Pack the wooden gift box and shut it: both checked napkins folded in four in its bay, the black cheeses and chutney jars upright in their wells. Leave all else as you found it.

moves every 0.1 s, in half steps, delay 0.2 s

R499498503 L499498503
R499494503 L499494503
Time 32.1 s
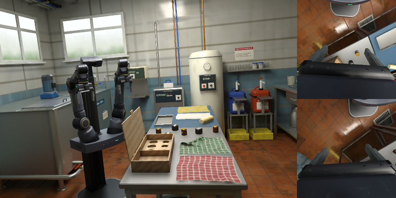C508 R382560673500600500569500572110e344528736 L449556727500600500569500572110e431530796

R499484503e500486500 L499484503e500486500
R499470503e499468503 L499470503e501468502
R499458503e500458500 L497458504e501456502
R499448503e500458496 L497450504e498458496
R498448501e500458496 L498448501e499458494
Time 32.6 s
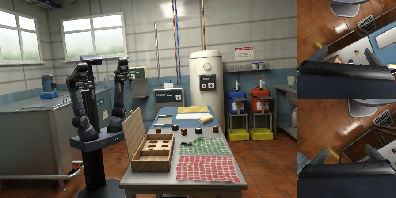C508 R382555673500600500569500572110e344522735 L449550728500600500569500572110e431524796

R498452501e499458498 L498452501e500458496
R499456503e500458500 L499456503e500458500
R499456503e501458502 L499456503e501458502
R497456504e501458502 L499456503e500458500
R499458503e498458501 L499458503e498458501
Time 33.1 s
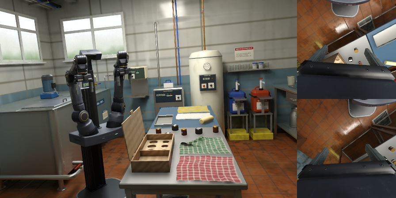C508 R382542672500600500569500572110e344511735 L449537727500600500569500572110e431513795

R500458504e498458501 L499460503e499458503
R499456503e500458500 L499456503e501456502
R499456503e501458502 L499456503e501458502
R499466503e500458504 L499466503e500458504
R497478504e499466507 L499480503e500466509
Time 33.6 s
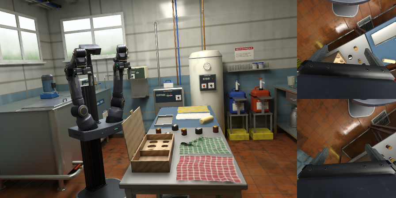C508 R383530673500600500569500572110e344500735 L449526727500600500569500572110e431501795

hold
R499498503
hold
L499496503
hold
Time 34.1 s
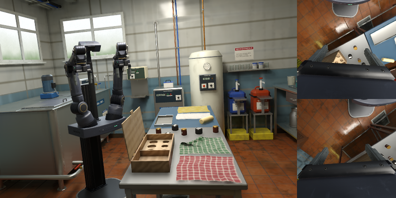C508 R383528673500600500569500572110e344495736 L449524727500600500569500572110e431497796

hold
B500497502
B500493504
B500489507
B500485509
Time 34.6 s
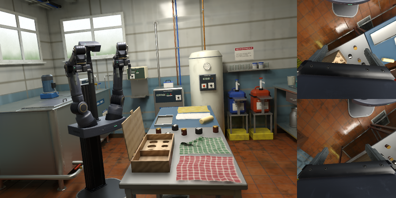C508 R382528672500600500569500573110e344495734 L449524727500600500569500573110e430497796

B501480511
B501476513
B501472516
B501469518
B501465520
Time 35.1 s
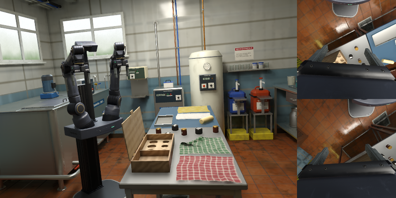C508 R380528664500600500566500576110e338495725 L444524722500600500566500576110e422497790

B501461523
B501458525
B502455526
B502451529
B502448531
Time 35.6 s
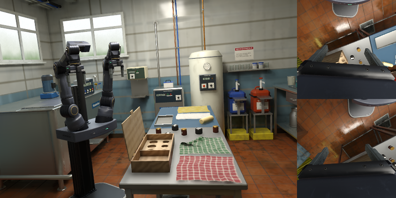C508 R376528649500600500559500581110e330495706 L435523713500600500559500581110e407497778

B502445532
B503442533
B503439535
B503437537
B503435538
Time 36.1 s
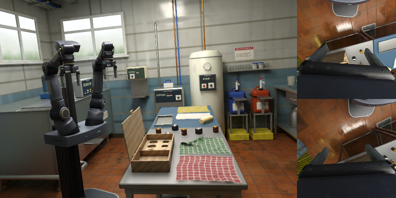C508 R374528627500600500549500587110e321495678 L424523697500600500549500587110e389497759

B503433540
B504431540
B504430541
B504426543
B504427543
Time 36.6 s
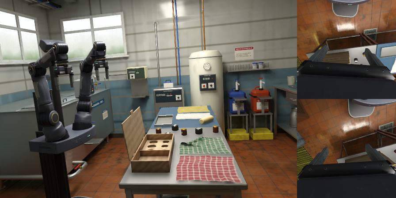C508 R374528601500600500535500594110e314495643 L414523678500600500535500594110e370497733

B504426543
B504424544
B504424544
B504422546
B504422546
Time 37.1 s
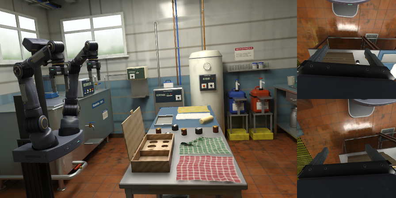C508 R379528572500600500519500598110e313495604 L405523654500600500519500598110e353497702

B504424544
B504422545
B504424544
B504424544
B505425544
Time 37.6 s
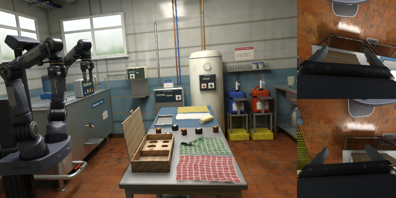C508 R388528543500600500503500600110e318495564 L401523628500600500503500600110e341497667

B504426544
B504428543
B504429542
B504431540
B503431540
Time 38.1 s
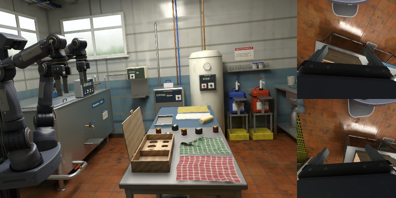C508 R402528518500600500487500599110e330495527 L401523604500600500487500599110e336497633

B503435538
B503436537
B503439536
B502442534
B502444533
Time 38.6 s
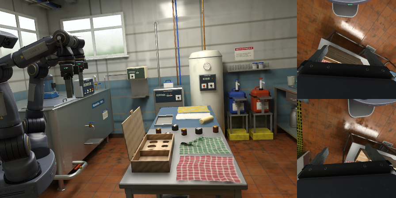C508 R418528497500600500473500596110e344495496 L404523582500600500473500596110e336497602

B502447531
B502452528
B502453527
B502457525
B502460523
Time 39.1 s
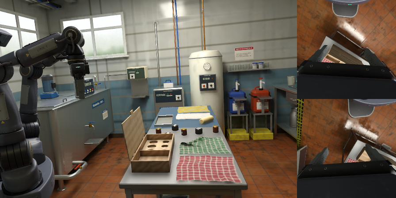C508 R432528483500600500462500593110e359495474 L409523566500600500462500593110e339497578

B501464521
B501468519
B501472516
B500477513
B500481511
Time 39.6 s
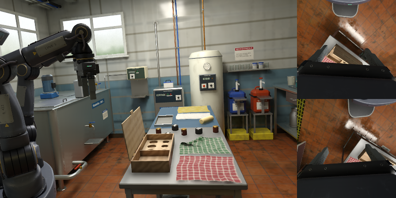C508 R443528474500600500455500589110e370495460 L413523555500600500455500589110e342497562

B500484509
B501488507
B500493505
B500496502
B500497501
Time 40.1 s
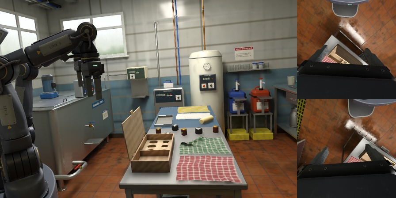C508 R447528471500600500452500588110e375495454 L415523551500600500453500588110e344497555

B501494503
B502489507
B503484510
B504479512
B504473515
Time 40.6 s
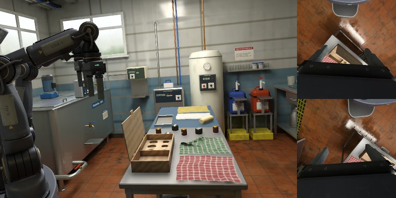C508 R450528470500600500451500587110e379495451 L417523549500600500451500587110e346497551

B505469518
B506464521
B507460523
B508455526
B509452529
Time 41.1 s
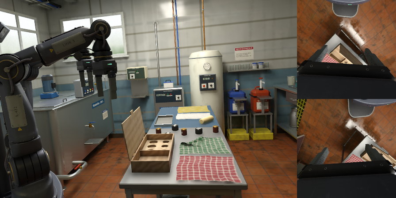C508 R463528464500600500445500583110e393495440 L424523541500600500445500583110e353497538

B510447531
B510443533
B511440535
B511438536
B512434538
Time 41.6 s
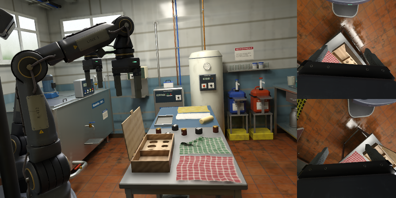C508 R485528456500600500436500576110e418495425 L437523528500600500436500577110e367497517

B513431540
B513431541
B514428543
B514426543
B514427542
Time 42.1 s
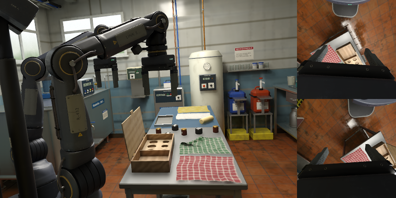C508 R513528451500600500425500566110e452495409 L455523515500600500425500566110e388497493

B514426543
B515425544
B514426544
B515425544
B514428542
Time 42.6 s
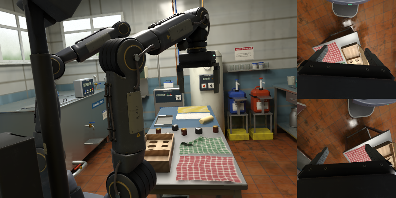C508 R545528449500600500415500553110e492495399 L478523503500600500415500553110e415497471

B514428542
B513428542
B513430541
B513433539
B512435538
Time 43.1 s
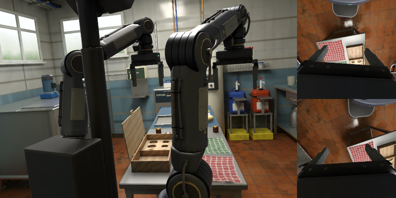C508 R576528452500600500408500539110e531495394 L501523495500600500408500539110e443497454

B511438536
B511442534
B511444533
B509448531
B508452528
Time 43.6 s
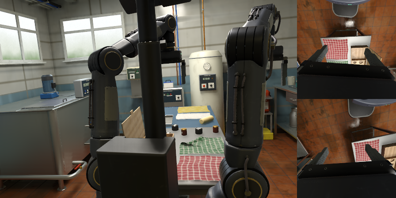C508 R601528459500600500404500527110e564495396 L522523492500600500404500527110e470497443

B508455526
B507461522
B506465520
B505470517
B504474516
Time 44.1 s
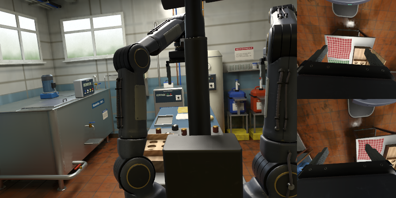C508 R619528466500600500402500518110e587495399 L536524491500600500402500518110e489497438

B503479513
B503484509
B502489506
B501494503
B500497502
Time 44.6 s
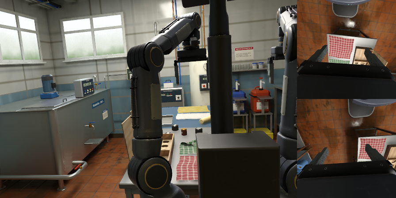C508 R626528470500600500401500513110e598495402 L543523491500600500401500514110e498497436

B500496504
B500491508
B501486513
B501480517
B501476521
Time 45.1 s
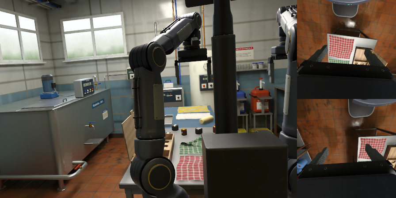C508 R628528471500600500401500511110e601495403 L544523491500600500401500511110e501497435

B502471525
B502467529
B503462534
B503459537
B504455540
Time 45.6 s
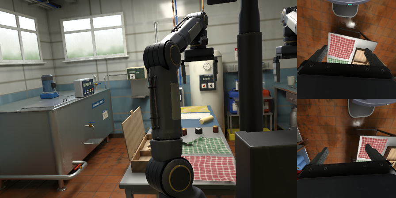C508 R636528479500600500400500501110e617495408 L551523490500600500400500501110e513497430

B504450544
B504447547
B504444550
B505440553
B506438555
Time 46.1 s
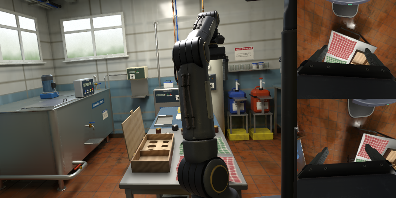C508 R648528493500600500401500484110e641495420 L562523490500600500401500485110e535497424

B506435557
B506433560
B507430562
B507429563
B507427565
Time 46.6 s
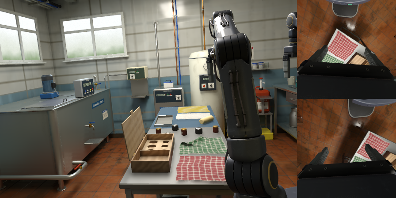C508 R661528514500600500407500464110e669495441 L577523492500600500407500464110e565497422

B507426566
B508425567
B508425567
B508424568
B507424568
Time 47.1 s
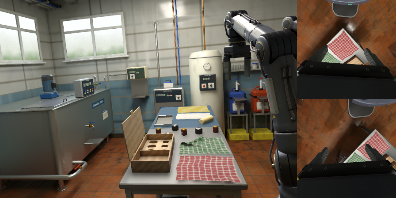C508 R668528541500600500419500442110e694495472 L592523499500600500419500442110e598497428

B507424567
B507425566
B508426566
B508426566
B507427564
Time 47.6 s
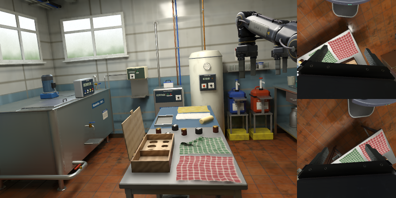C508 R669528571500600500438500422110e711495508 L607523511500600500437500422110e629497442

B506430562
B506431562
B506434559
B506437556
B506440553
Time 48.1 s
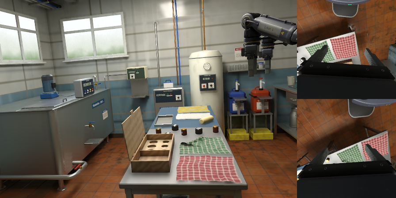C508 R664528594500600500455500411110e719495545 L616523522500600500455500411110e653497462

B505442551
B504447547
B504451544
B504455540
B503458537
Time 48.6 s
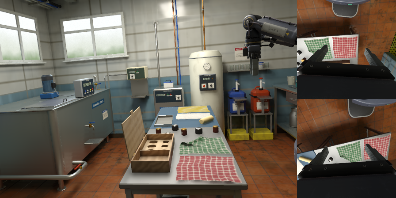C508 R655528613500600500472500404110e718495575 L621523534500600500472500404110e669497481

B502463533
B502467529
B502472525
B502476522
B501481517
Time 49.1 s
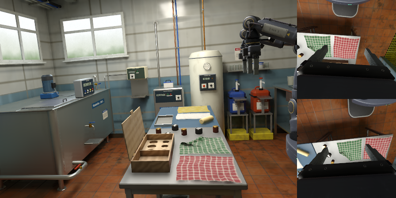C508 R648528624500600500484500401110e715495594 L624523542500600500483500401110e678497495

B500485513
B500490509
B500495505
hold
hold
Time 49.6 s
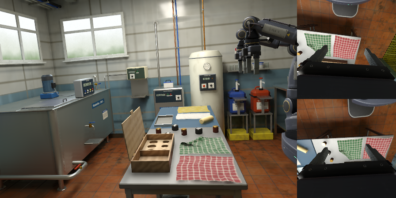C508 R645528628500600500488500401110e713495601 L625523545500600500488500401110e680497500

hold
hold
hold
B503498500
B512494499
B524489498
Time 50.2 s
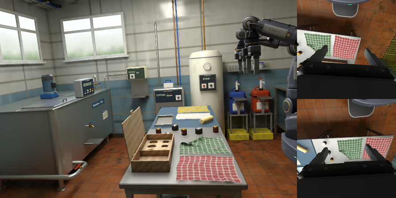C508 R645528628500600500488500401110e713495601 L624523544500600500488500401110e680497500

B536484498
B545479497
B551475496
B556472496
B558472496
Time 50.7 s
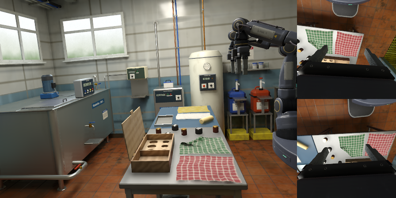C508 R630528638500600500487500401110e695495612 L609523554500600500487500401110e662497512

B558473496
B553475496
B545478497
B538482498
B527488498
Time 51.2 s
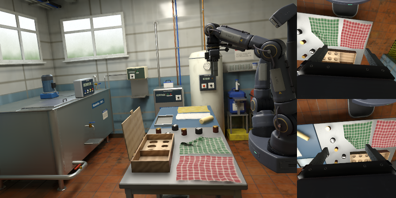C508 R603528658500600500486500401110e670495630 L581524575500600500486500401110e634497530

B515493499
hold
hold
hold
hold
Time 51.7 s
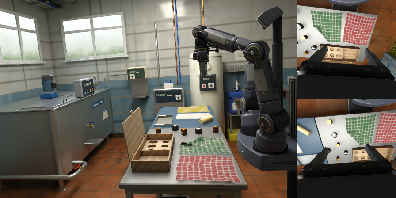C508 R595528664500600500485500401110e663495634 L572523581500600500485500401110e627497535

hold
hold
hold
R496530471500486500493 L498532479500516500493
R486562446500472500487 L493566459500530500487
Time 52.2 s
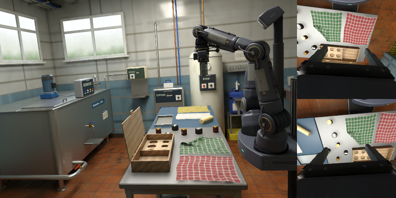C508 R595528664500600500485500401110e663495635 L572523581500600500485500401110e627497535

R483576435500466500500 L491580446500536500500
R484576432501466502480 L492580448500538500486
R484576434501466502500e509500491 L491578451500536500500
R484576437500466500485e501500497 L491578451501536502493
R484576437500466500500 L491580451501536502500
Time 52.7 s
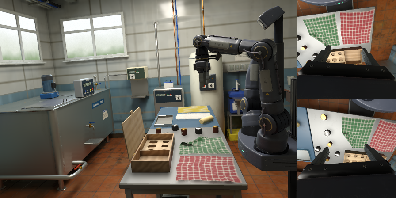C508 R591545650500600500511500401092e667496632 L570541570501600500458500409090e630497522

R484574438498468501493 L492578453500536500493
R484574437498466501500 L492578453500536500500
R484574437499466503493 L491578451500536500494
R483576435501466502500 L490580449500538500500
R484576437500466500494 L491580451500538500493
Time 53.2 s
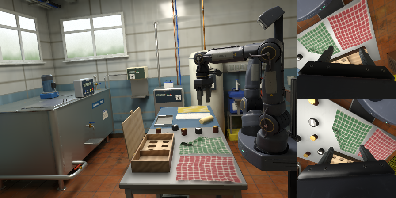C508 R586566633501600500541500409070e663495632 L567563557500600500431500428070e632498514

R482576437498466501500 L490578454501536502500
R482574437498466501493 L490576454499536503493
R484576437498466501500 L491578451498536501500
R484574438499468503494 L492578453500536500494
R483574439499468503500 L493578454500536500500
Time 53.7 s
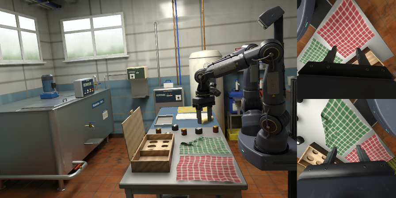C508 R581587616501600500568500426057e651496619 L564585544500600500410500456056e629499513

R484576437500466500493 L492580453500538500493
R484574437500466500500e450528431 L490578454500538500500
R484574437498466501493e458538413 L490576454501536502493
R484574438498466501500e464548406 L492576453499536503500
R483574439499468503493e467556409 L492578453498536501494
